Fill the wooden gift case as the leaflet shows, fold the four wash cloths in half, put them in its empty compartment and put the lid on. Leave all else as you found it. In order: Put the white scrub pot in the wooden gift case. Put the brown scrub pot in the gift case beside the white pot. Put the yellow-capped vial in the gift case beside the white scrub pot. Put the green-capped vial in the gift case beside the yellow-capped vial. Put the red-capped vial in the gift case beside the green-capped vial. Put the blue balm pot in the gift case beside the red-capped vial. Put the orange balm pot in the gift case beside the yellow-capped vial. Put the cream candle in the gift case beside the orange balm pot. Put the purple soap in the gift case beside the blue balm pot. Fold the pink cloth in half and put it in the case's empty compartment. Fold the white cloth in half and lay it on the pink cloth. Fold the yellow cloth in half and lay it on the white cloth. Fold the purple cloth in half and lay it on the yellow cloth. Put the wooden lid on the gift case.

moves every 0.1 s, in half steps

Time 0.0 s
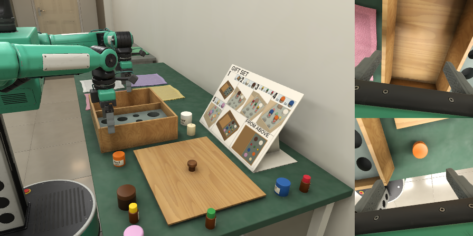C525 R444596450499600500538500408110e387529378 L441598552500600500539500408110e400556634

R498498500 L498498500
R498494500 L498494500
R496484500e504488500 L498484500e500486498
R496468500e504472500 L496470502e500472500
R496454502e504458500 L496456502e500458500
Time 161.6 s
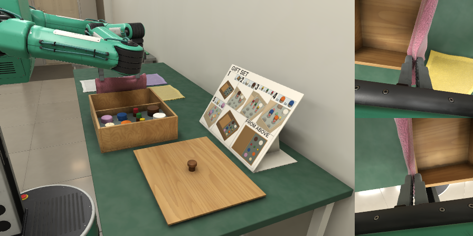C525 R412590554500600500538500408004e458546474 L452591569500600500461500592007e389545637

R513530461498498500500 L513530467
R511534465 L511532469
R509536469 L510534471
R509538469 L508536473
R510538471 L510536471
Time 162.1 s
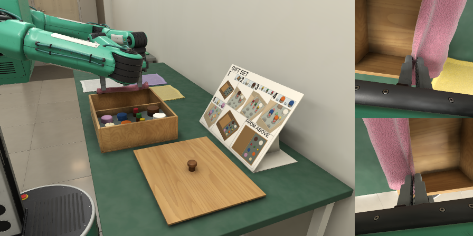C525 R416600545500600500539500408004e459551464 L456600562500600500461500592007e393550630

R510538471 L510536471
R509538469 L510536471
R510536471 L510534473
R508534473 L508530475
R506528477 L506526479
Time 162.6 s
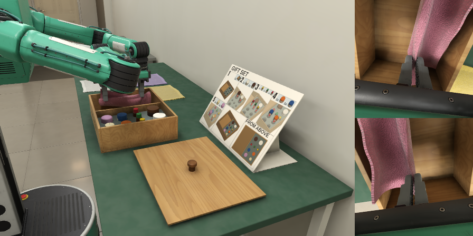C525 R419610537500600500539500408004e457555454 L459610554500600500461500592007e396554623

R506522481 L505522484
R503516486 L503516488
R501512490 L501510492
R499506494 L502504496
L500500498
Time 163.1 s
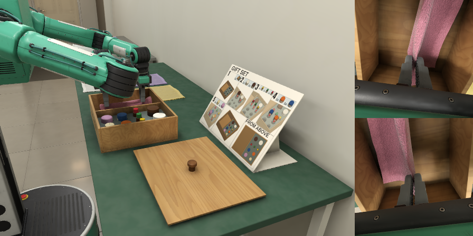C525 R420614534500600500539500408004e457557450 L460614551500600500461500592007e397557620

hold
hold
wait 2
R496498502 L498496502
L498496504
hold
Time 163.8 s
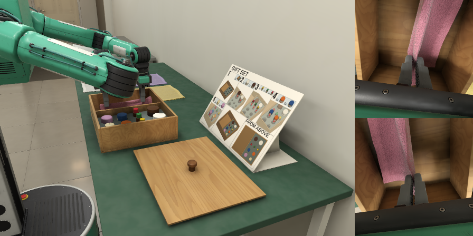C525 R420614534500600500539500408004e457557450 L460614552500600500461500592007e397556620

hold
L498498500
hold
R500502496 L500502496500498500500
R501506490 L501506490
R503510484 L503510484
R504512480 L504512480
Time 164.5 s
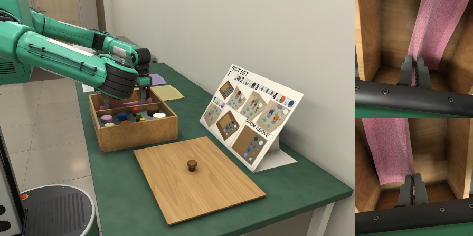C525 R421616532500600500539500408004e456557448 L461616549500600500461500592007e398557618

R506516477 L506516479
R508518477 L506518477
R508520477 L506520477
R506520477 L506520479
R506520479502500498500 L504520480
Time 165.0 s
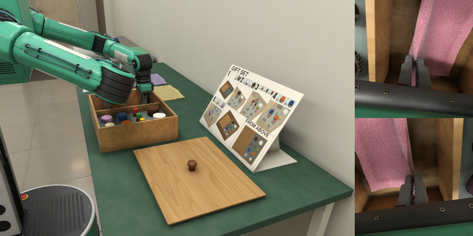C525 R423621526500600500539500408004e455558441 L463621543500600500461500592007e400560612

R504518482 L505518484
R503516486500500500500 L505516486
R503514488 L503514488
R501512492 L501510492
R499508494 L499506494
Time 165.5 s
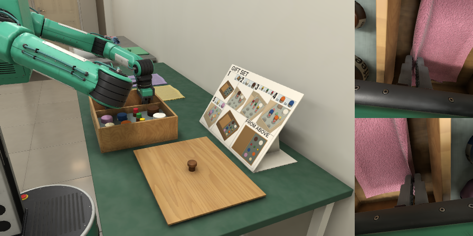C525 R425625523500600500539501408004e453559436 L464625540500600500461500592007e401562608

L500502498
hold
L498498500500500500500
hold
R498498500500500500520 L498498500500500500517
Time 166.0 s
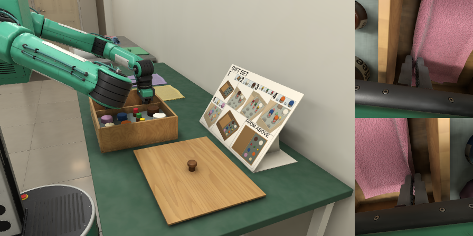C525 R425625522500600500539501408004e453559435 L464626540500600500461500592009e401562607

hold
hold
hold
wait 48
R498484502 L498482500
R498468502 L498466500
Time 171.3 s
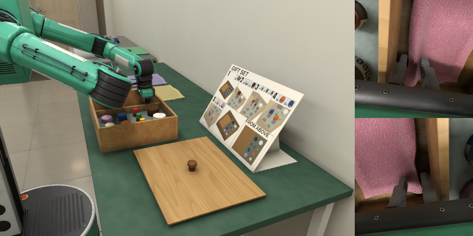C525 R425624522500600501539501408024e453559435 L465625540500600500461500592024e401561607

R498450500 L498450502
R496440502 L496440502
R495428506 L495428506
R493422513 L493422513
R490422523 L490422525
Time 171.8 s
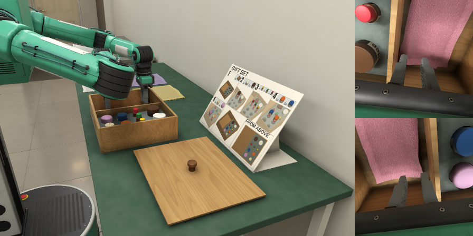C525 R424609523500600501539501408024e456552437 L464609541500600500461500592024e403554611

R485426533 L485426533
R479436540 L483436538
R480444542 L481444540
R483452538 L483452536
R487460531 L485458531
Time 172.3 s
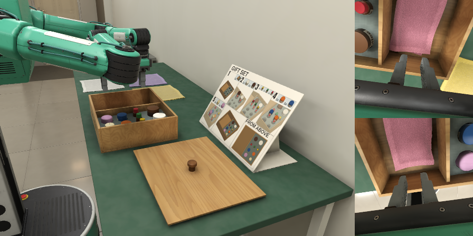C525 R420593533500600500539500408024e460545449 L460593550500600500461500592024e400546620

R488468525 L490468525
R489478517 L491478517
L495488508
R496496502
R498498500
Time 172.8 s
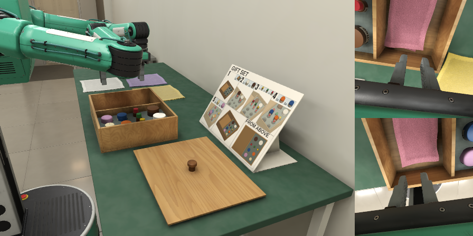C525 R419588536500600500539500408024e460543455 L459588554500600500461500592024e399544624

hold
hold
B500505500
B499515500
B497526500
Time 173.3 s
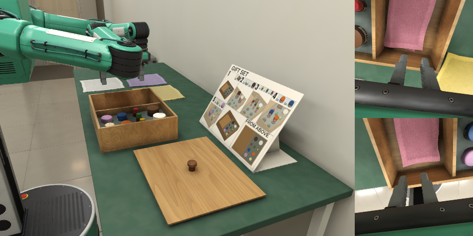C525 R418588538500600501539501408024e459543457 L458588555500600501461499592024e398544626

B496536500
B496545500
B496553500
B495559500
B494565500
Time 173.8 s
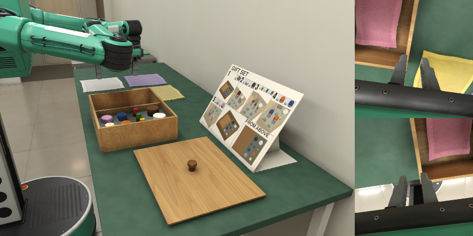C525 R407588560500600500539500408024e448543479 L447588577500600500461500592024e386544648

B493568500
B493570500
B494570500
B494569500
B494565500
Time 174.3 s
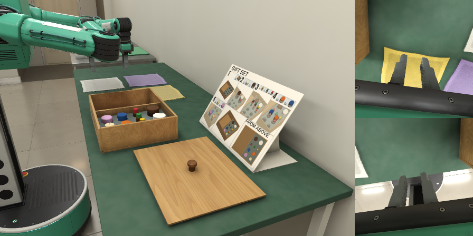C525 R390588592500600500539500408024e431543510 L430588609500600500461500592024e370544679

B495560500
B495553500
B496545500
B497535500
B498525500
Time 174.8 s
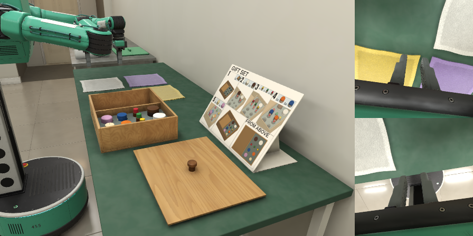C525 R377588616500600500539500408024e419543534 L417588633500600500461500592024e358544702

B498514500
hold
hold
hold
hold
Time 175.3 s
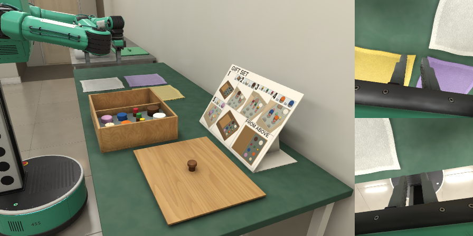C525 R376588618500600500539500408024e417543537 L416588635500600500461500592024e356544705

hold
hold
hold
hold
R491504513 L493504513
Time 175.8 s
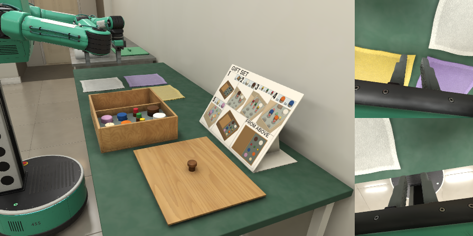C525 R376588618500600500539500408024e417543537 L416588636500600500461500592024e356544705

R482508528500500500505 L486508527500500500505
R474514542 L478514544
R468518551500500500507 L475518554500500500509
R463522559 L472522565
R462522566500500500504 L470522569500500500504
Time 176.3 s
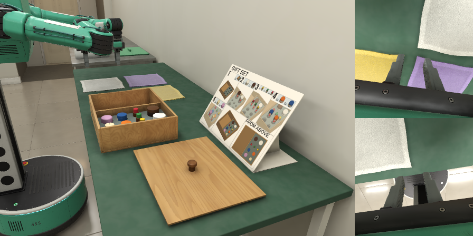C525 R370592629500600500539500408034e416546550 L411592647500600500461500592034e349546715

R460524568 L468522571
R460524566500500498505 L468524569500500500504
R462526566 L468528569
R461530564502500500503 L470530567500500500504
R465540559 L471538563
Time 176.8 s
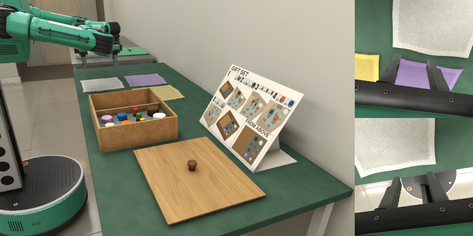C525 R360599647500600500539500408046e411550571 L403599666500600500461500592046e336549728

R468546553 L475548554
R475554540 L480554542
R482556528 L485556529
R489554517 L491554517
R495548508 L495548508
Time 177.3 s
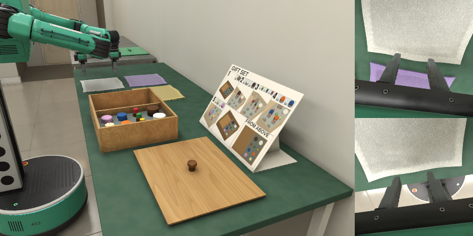C525 R354613657500600500539500408046e405557580 L399613676500600500461500592046e326555734

R496538504 L496536504
R498526502 L496526502
R498512500 L498512500
hold
hold
hold
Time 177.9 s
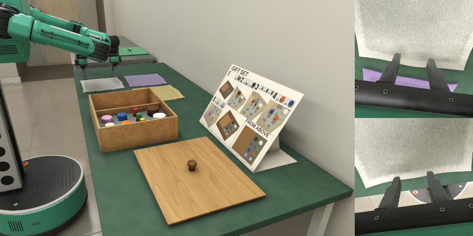C525 R354620658500600500539500408046e403560580 L398620677500600500461500592046e325557734

hold
R500498496 L500498496
hold
R500498496 L500498496
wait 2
R500506500500498498500 L500504500
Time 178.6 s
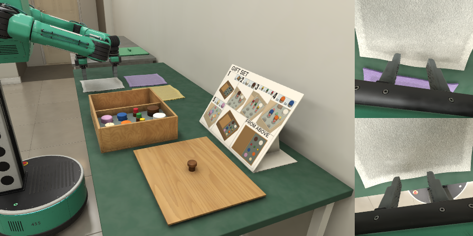C525 R354620658500600500539500408046e404560580 L399620677500600500461500592046e325557733

R498512500 L502510502
R496520502 L503518506
R498524504 L503524508
R498528504500498500500 L505528510
R498528502 L505528508500498500500
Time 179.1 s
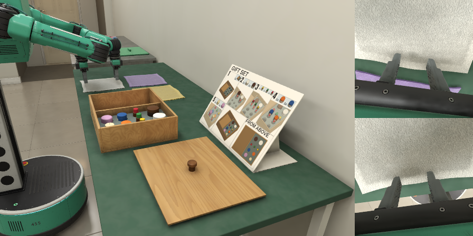C525 R354626660500600500540500408046e402562581 L400626679500600500461500592046e325559733

R498526500e492520499 L503524506
R498522498 L500520502
R500516498 L500516498
R500510498 L498512498
L498506498
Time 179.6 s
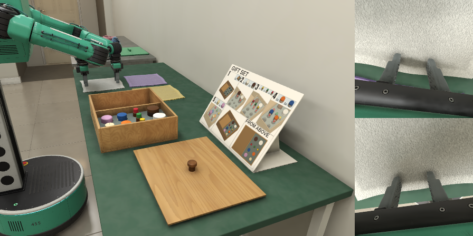C525 R354631660500600500540500408046e401566581 L400631680500600500460500592046e325562732

hold
R498498498
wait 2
R500502498 L500500498
R500504498 L500502498
R498504496 L498504498
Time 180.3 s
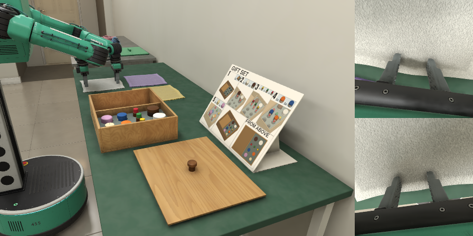C525 R354632660500600500540500408046e400566581 L400631680500600500460500592046e325562732

R500504496 L498506498
R500504498 L498506498
L498506498
hold
L498504498
hold
R500504496500500500493 L498504498500500502493
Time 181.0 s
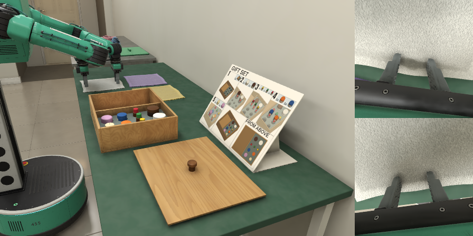C525 R354632660500600500540500408046e400566581 L400632680500600500460500592046e324562732

hold
hold
hold
R500504498500500500493 L498504498500500500493
hold
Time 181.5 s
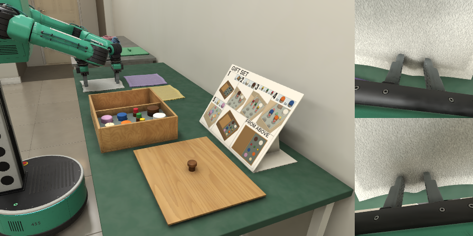C525 R354632660500600500540500408035e401566581 L400632680500600500460500592035e325562732

R500504498500500500493 L498504498502500500492
hold
R500502498500500500492 L498504498500500500493
hold
R498504498500500500494 L498504498500500500493
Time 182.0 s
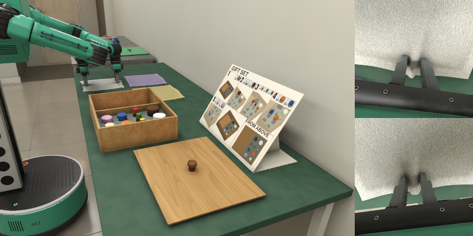C525 R354632660500600500540500409022e401566581 L400632680500600500460500592023e325562732

hold
R500504496500500500492 L498504498500500502493
hold
R500504498500500500495 L498504500500500500494
hold
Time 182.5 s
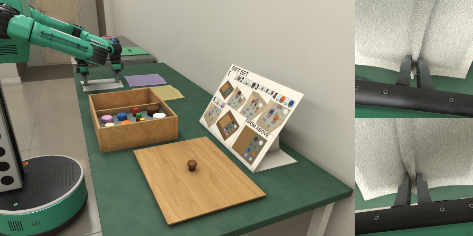C525 R354632660500600500541500409011e401566581 L400632680500600500460500592010e325562732

R500504498500500500494 L498504498502500500495
R500504498500500500494 L498504498502500500495
R500504496500500500495 L498504498500500500495
R500504496500500500495
R500504498500500500495
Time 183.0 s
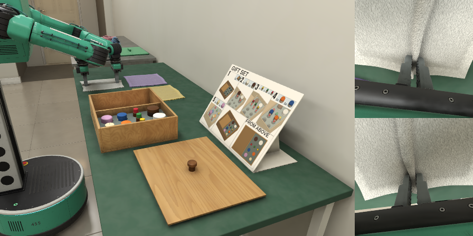C525 R354632660500600500541500409010e401566581 L400632680500600500460500592009e324562732

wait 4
R500494498 L498496500
R498484498 L498486500
R498472498 L500474498
R498462496 L500462496
R500456496 L500454496
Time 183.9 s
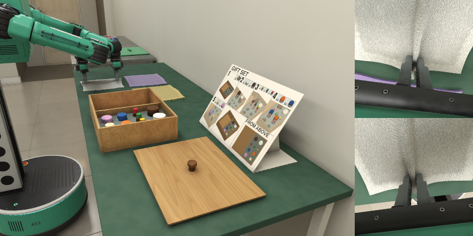C525 R354627660500600500541500409010e402564581 L400627680500600500460500592008e325561733

R500452498 L500450498
R498448498 L500448500
R498448500 L500448498
R498450498 L498450496
R500450498 L500448496
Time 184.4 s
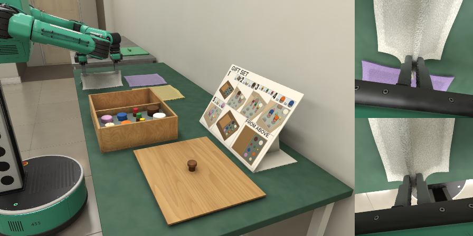C525 R354614660501600500541500409010e404557582 L400615680500600500460500592008e325555734

R500450498 L500448496
R500450498 L500448498
R498450498 L500450498
R498450498500502500500 L500450498
R498450498e502484504 L500448498
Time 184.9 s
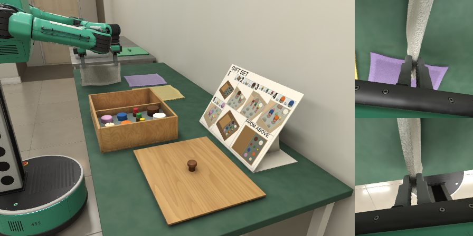C525 R354601660501600500540500409010e405550584 L400602680500600500460500592008e326550736

R500450498 L498450498
R498452498 L500452498
R498456498 L500456496
R498462498 L500462496
R498468498 L500468498
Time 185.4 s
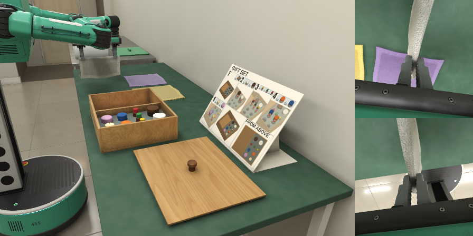C525 R354590660501600500540500408010e406545585 L400590680500600500460500592008e327545736

R500474496 L498476498
R500482496 L498482498
R500490498 L500488498
hold
hold
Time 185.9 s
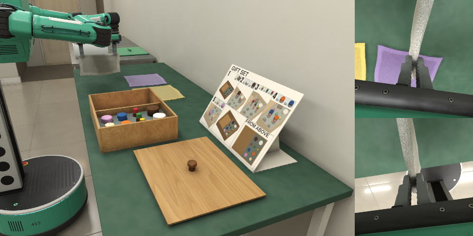C525 R354586660501600500540500408010e406543585 L400586680500600500460500592008e328543736

hold
hold
hold
R498500496
hold
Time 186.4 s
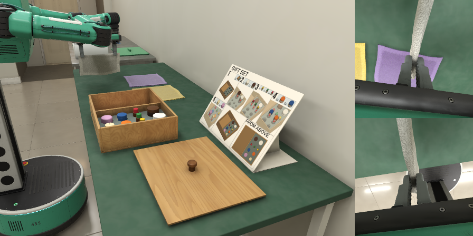C525 R354586660501600500540500408010e406543585 L400586680500600500460500592008e328543736

hold
hold
B500499500
B501493500
B502482500
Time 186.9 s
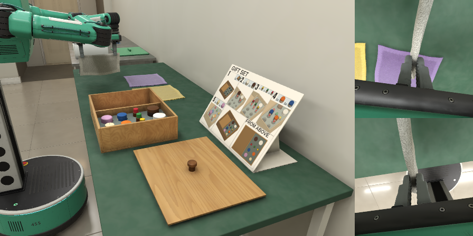C525 R354586660501600500540500408010e407543584 L401586680500600499460501592008e328543735

B503471500
B503461500
B504453500
B505445500
B506439500
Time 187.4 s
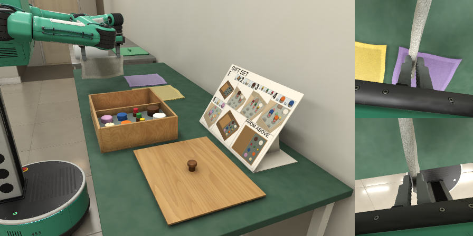C525 R364586640501600500540500408010e417543565 L411586660500600500460500592008e338543716

B507435500
B507431500
B507429500
B507429500
B507432500
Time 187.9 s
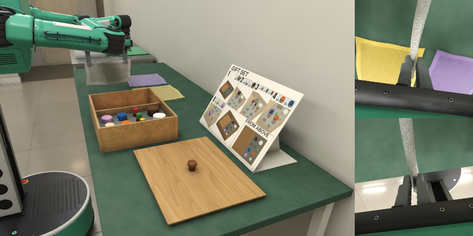C525 R381586609501600500540500408010e434543534 L428586629500600500460500592008e355543685

B506437500
B505442500
B505448500
B504457500
B503466500
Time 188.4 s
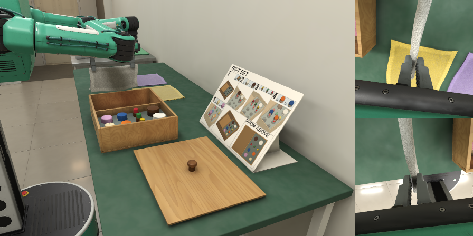C525 R395586583501600500540500408010e447543508 L441586603500600500460500592008e368543659

B502477500
L496498502500500500500 B502487500
hold
hold
hold
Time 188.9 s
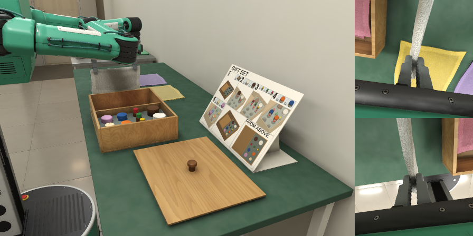C525 R398586577501600500540500408010e450543503 L444586597500600500460500592008e372543653

L498498498
hold
hold
hold
hold
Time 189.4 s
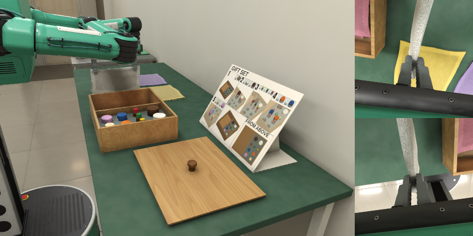C525 R398586577501600500540500408010e450543503 L444586597500600500460500592008e372543653

R503498490 L503498490
R506498481 L506498481
R512498471 L512498471
R515498465 L515496467
R519498460 L519496460
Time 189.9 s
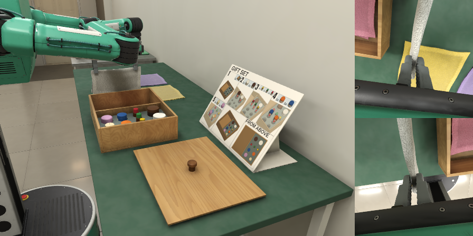C525 R400586573501600500540500408010e453543498 L447586593500600500460500592008e376543651

R520498458 L520498458
R520500456500502500500 L520498456
R520500456 L520498456
R520500454 L520500456500502498500
R520502456498500502500 L520502456
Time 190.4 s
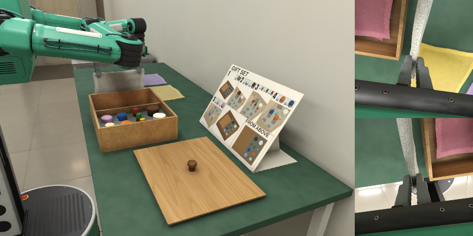C525 R406586562501600501539500408010e457543486 L452586582500600500461500592008e384543643

R520506456 L518506456
R518510458 L518510458
R516514458 L516516458
R515520461 L515520461
R515524463 L513524463
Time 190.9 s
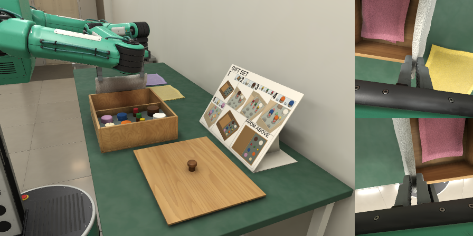C525 R411590551500600500539500408010e459545474 L457590571500600500461500592008e391545635

R513528465 L513526467
R511530467 L511530469
R511532469 L509532469
R511534469 L509532469
R509534469 L509532469
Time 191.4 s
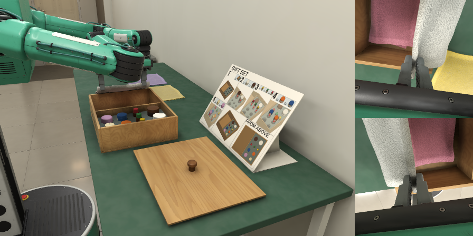C525 R415598543500600500539500408010e460549463 L461598563500600500461500592008e395549628

R509534469 L510532471
R509534469 L510534471
R510534471 L510534471
R510534471 L510532471
R510534471 L510532473
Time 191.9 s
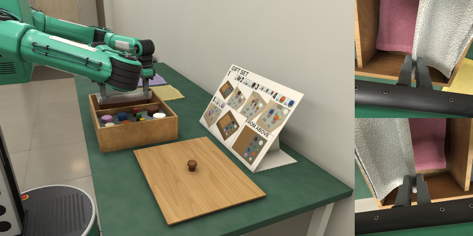C525 R418608535500600500539500408010e459553453 L464608556500600500461500592008e398554621

R510534471 L508534471
R510532471 L508532471
R509532469 L509532469
R508530471 L510530473
R508528475 L508528475
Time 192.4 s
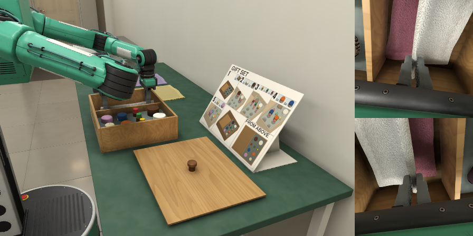C525 R420616528499600500539500408010e457556443 L467616549500600500461500592008e401558613

R506526479 L506524479
R504522482 L504520482
R503516486500500498500 L503514488
R501510492 L501508490
R500506496 L500504496
